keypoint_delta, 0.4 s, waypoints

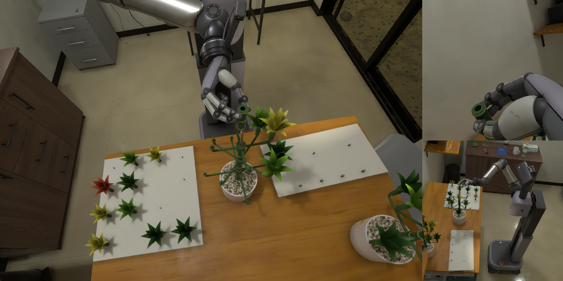R 24 326 231, 64 35 -69, -74 4 -67, 12, tips 12 24 105, 20 48 106, 5 50 105, -8 36 47. Base. Camera 807, -8 88 47, 100 9 0

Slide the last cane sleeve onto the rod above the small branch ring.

R503508498490503492508502509t501509497i499497499m500495498r500500500 B500500500
